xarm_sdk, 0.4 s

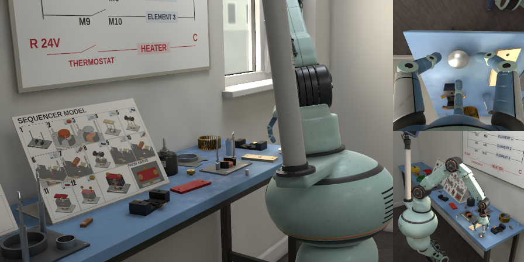R 263 -437 52, 0 0 -100, 49 87 0, 74, tips 0 -45 147, 39 22 146, -39 23 146. Base. Camera -560 1165 445, 60 -77 -19, -79 -61 -4
arm.set_servo_cartesian([262.7, -436.6, 52.0, 179.9, 0.1, 150.5])
arm.set_gripper_position(444)
arm.move_thumb(0.0, -45.0, 147.0)
arm.move_index(39.0, 22.2, 146.5)
arm.move_middle(-39.1, 23.0, 146.4)
base.move(0.0, 0.0, 0.0)

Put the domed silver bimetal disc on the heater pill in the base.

arm.set_servo_cartesian([261.8, -436.4, 41.7, 179.9, 0.1, 150.5])
arm.set_gripper_position(442)
arm.move_thumb(0.0, -44.8, 147.0)
arm.move_index(39.0, 22.1, 146.5)
arm.move_middle(-39.0, 23.0, 146.5)
base.move(-0.1, 0.2, 0.0)
